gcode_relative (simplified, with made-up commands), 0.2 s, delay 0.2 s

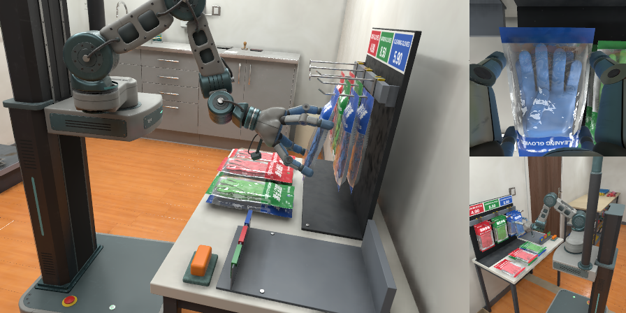R 664 -155 213, 97 -10 -21, 22 69 69, 160, tips 0 -89 157, 90 0 156, 0 90 157, -90 0 157. Base. Camera 525 -979 489, -8 92 -38, 99 11 7

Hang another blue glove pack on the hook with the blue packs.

G91 G1 X1.8 Y-0.7 Z-0.9 A-0.1 B-0.3 C0.0 S145.9
M100 (index) 0.1 0.0 -1.0
